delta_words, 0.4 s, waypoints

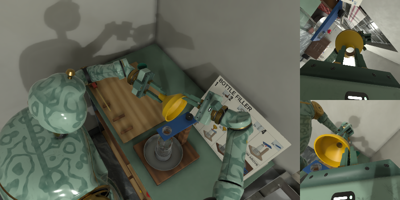R 148 644 494, -76 13 63, 44 -61 66, 4. L 63 680 521, 78 6 -63, 34 -88 33, 28. Base. Camera 1845, 2 80 59, 100 -2 0

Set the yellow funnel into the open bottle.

R left 1 near 1 tipaway 0 close 4 L right 0 tipaway 0 open 28 B500500500
